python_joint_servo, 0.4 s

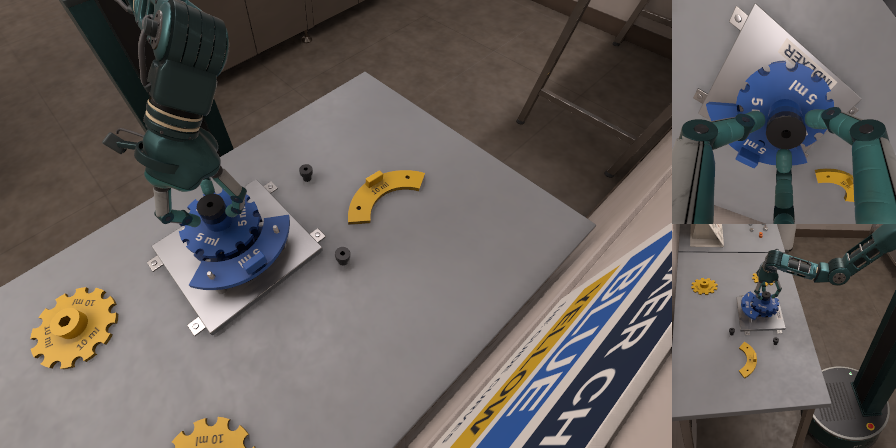R joints 9 32 71 -38 -90 -111, 556 -146 124, 0 1 -100, -12 99 1, 48, tips 0 -31 152, 29 17 151, -28 16 152. Torso joints 825. Base. Camera 931 -194 575, -42 32 -85, 65 76 -3
arm.servo_j([0.165, 0.562, 1.241, -0.657, -1.574, -1.941])
arm.gripper.move(0.048)
arm.move_thumb(0.000, -0.031, 0.152)
arm.move_index(0.029, 0.017, 0.151)
arm.move_middle(-0.028, 0.016, 0.152)
torso.move(0.825)
base.move(0.000, 0.000, 0.000)

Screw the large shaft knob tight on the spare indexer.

arm.servo_j([0.253, 0.419, 1.487, -0.227, -1.245, -2.802])
arm.gripper.move(0.037)
arm.move_thumb(0.000, -0.025, 0.152)
arm.move_index(0.025, 0.014, 0.152)
arm.move_middle(-0.022, 0.013, 0.152)
